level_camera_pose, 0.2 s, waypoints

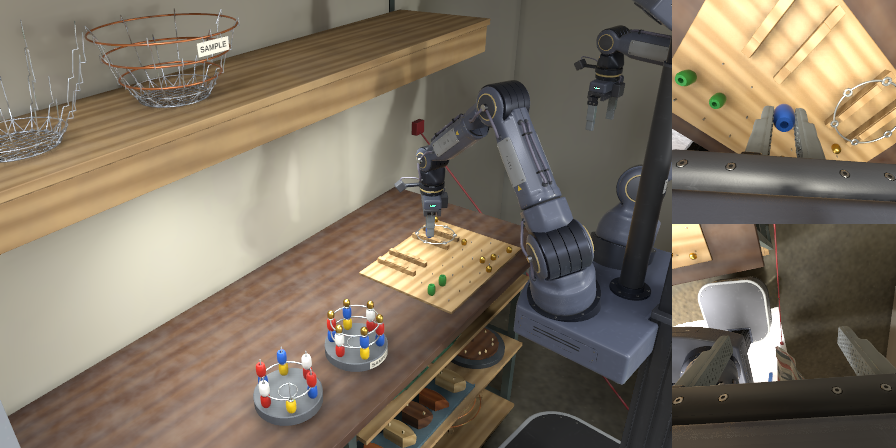R 723 616 1658, 0 100 0, 73 0 69, 110. L 229 867 1508, 0 100 0, 6 0 100, 21. Base. Camera 993, -2 48 87, 100 4 0
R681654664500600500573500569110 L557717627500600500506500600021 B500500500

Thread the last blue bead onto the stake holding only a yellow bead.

L549715615500600500506500600010
